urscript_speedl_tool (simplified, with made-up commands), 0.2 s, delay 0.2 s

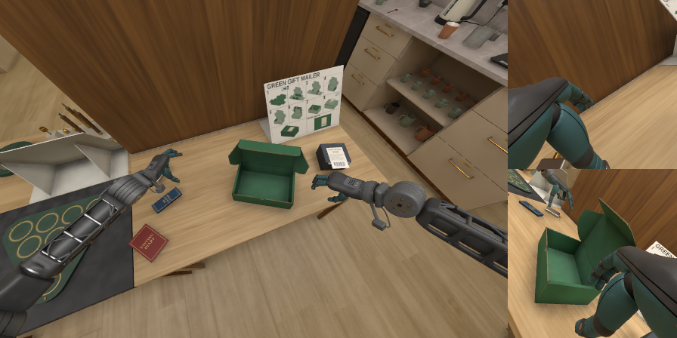R 246 562 229, -20 97 15, -75 -25 62, 55, tips 15 12 125, 24 82 125, 7 82 126, -10 40 66. L -320 614 362, 25 91 34, 5 34 -94, 96, tips 15 10 123, 24 -104 125, 6 -105 125, -10 -40 66. Base. Head 0 60. Camera 1504, 0 87 50, 100 0 0

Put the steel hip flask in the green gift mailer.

right: speedl(in_tool([0.000, 0.000, 0.000, 0.00, 0.00, 0.00]), a=5)
right: rq_move(110)
right: set_thumb([0.000, 0.000, 0.000])
right: set_index([0.000, 0.000, 0.000])
right: set_middle([0.000, 0.000, 0.000])
right: set_ring([0.000, 0.000, 0.000])
left: speedl(in_tool([-0.078, -0.028, -0.001, -0.11, -0.21, -0.65]), a=5)
left: rq_move(0)
left: set_thumb([0.000, 0.000, 0.000])
left: set_index([0.000, 0.000, 0.000])
left: set_middle([0.000, 0.000, 0.000])
left: set_ring([0.000, 0.000, 0.000])
set_base([0.000, 0.000, 0.00])
set_head([0.00, 0.00])
